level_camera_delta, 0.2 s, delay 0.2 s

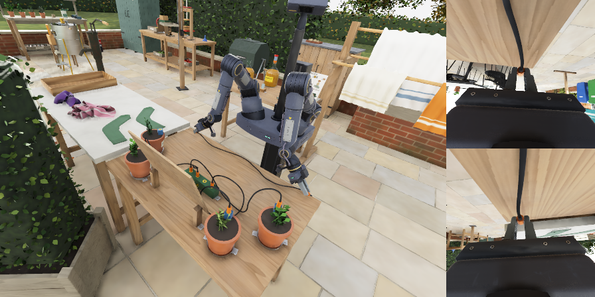R -122 715 1225, -53 73 44, -66 -2 -75, 15. L 470 715 715, 51 73 -45, 64 2 77, 15. Base. Camera 759, 5 57 82, 100 -8 0

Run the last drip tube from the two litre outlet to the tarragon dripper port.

R477445476475515493486 L436444503506488524486 B500500500
